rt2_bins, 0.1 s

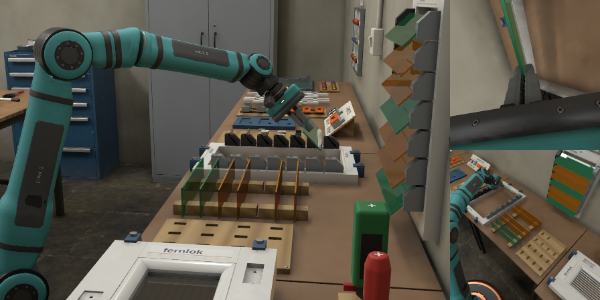R 871 197 123, 66 -25 -71, -68 21 -71, 4. Base. Camera 393 -1343 483, 14 96 -26, 99 -15 -1

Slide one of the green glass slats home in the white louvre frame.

0 133 126 124 127 129 126 255 128 128 128
